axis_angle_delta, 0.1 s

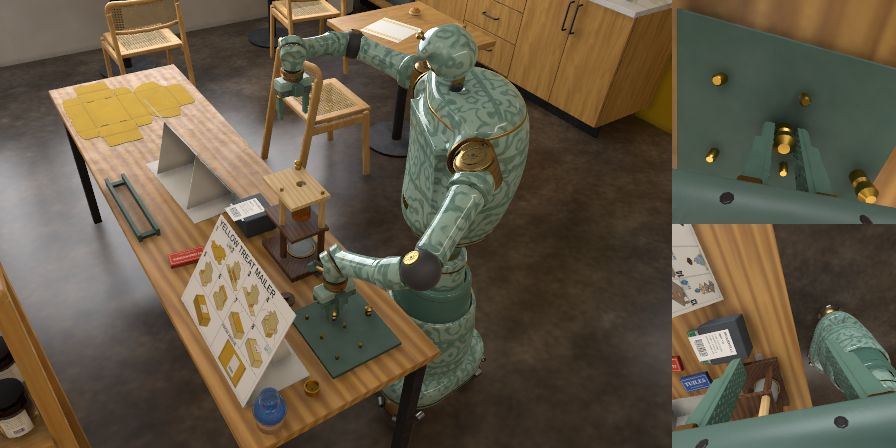R 469 -306 348, 0 0 -100, -91 -42 0, 79. L 404 278 31, -1 1 -100, -91 -43 1, 20. Base. Camera 599 1345 1292, -13 -75 -65, -99 14 4

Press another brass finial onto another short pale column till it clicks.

right position: 0.0 0.0 0.0
left position: 0.0 -0.1 3.0; rotation: -0.20 -0.98 0.00 0.5; gripper: 1.2
base: 0.0 0.0 0.0
